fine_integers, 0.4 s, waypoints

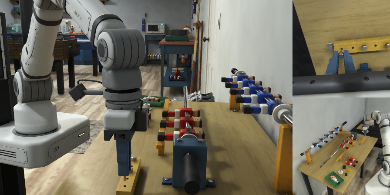R 576 -351 65, 1 0 -100, -25 97 0, 11. Camera 815 -848 331, -36 91 -23, 93 37 0
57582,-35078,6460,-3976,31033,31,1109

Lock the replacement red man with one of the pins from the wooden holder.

57569,-32540,12998,-3977,31037,37,30
